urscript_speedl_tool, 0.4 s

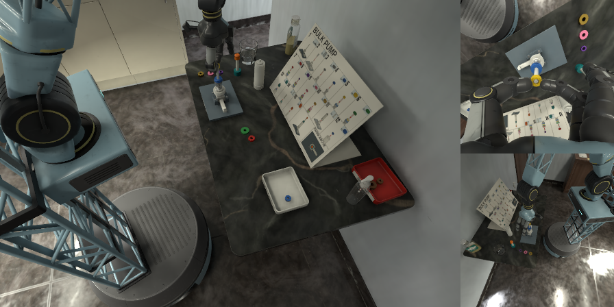R -74 623 800, 0 100 -1, 24 1 97, 13, tips 0 -21 158, 30 95 176, 0 15 160, -30 95 176. Camera 1551, -3 83 55, 100 4 0

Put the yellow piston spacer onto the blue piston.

speedl(in_tool([0.000, -0.001, 0.081, 0.00, 0.00, 0.00]), a=5)
rq_move(255)
set_thumb([0.000, 0.000, 0.000])
set_index([0.000, 0.000, 0.000])
set_middle([0.000, 0.000, 0.000])
set_ring([0.000, 0.000, 0.000])
